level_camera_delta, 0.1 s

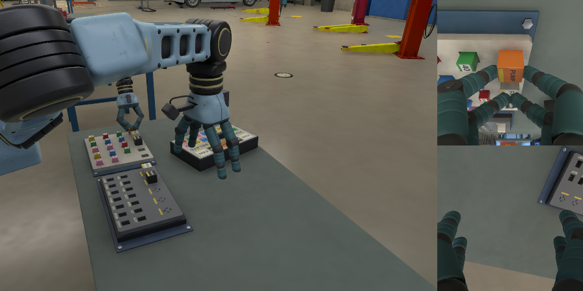R -19 325 590, 0 100 0, -68 0 73, 112, tips 19 -66 131, 19 66 131, -19 66 131, -19 -66 131. L -332 563 1248, 19 89 -41, 90 0 43, 23, tips 18 20 130, 19 -19 131, -19 -7 127, -19 7 127. Base. Camera 599, 1 46 89, 100 -2 0

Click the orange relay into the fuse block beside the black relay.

R500500500500500500500 L501472498500500500485t500488496i500519493m500505498r500495498 B500500500
